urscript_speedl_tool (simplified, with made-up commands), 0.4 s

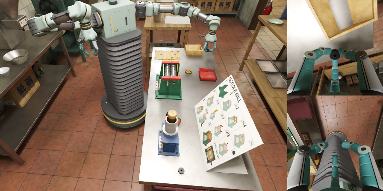R -322 541 955, 0 100 0, -73 0 68, 42, tips 0 -29 146, 25 15 147, -25 15 146. L 539 795 1397, 0 100 1, -6 -1 100, 22, tips 0 18 146, 17 -9 145, -17 -10 146. Base. Camera 853, -2 69 72, 100 3 0

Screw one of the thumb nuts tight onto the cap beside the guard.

right: speedl(in_tool([0.000, 0.000, 0.000, 0.00, 0.00, 0.00]), a=5)
right: rq_move(179)
right: set_thumb([0.000, 0.000, 0.000])
right: set_index([0.000, 0.000, 0.000])
right: set_middle([0.000, 0.000, 0.000])
left: speedl(in_tool([0.149, -0.034, -0.168, 0.00, -0.01, 0.04]), a=5)
left: rq_move(241)
left: set_thumb([0.000, 0.000, 0.000])
left: set_index([0.000, 0.000, 0.000])
left: set_middle([0.002, 0.003, -0.003])
set_base([0.000, 0.000, 0.000])
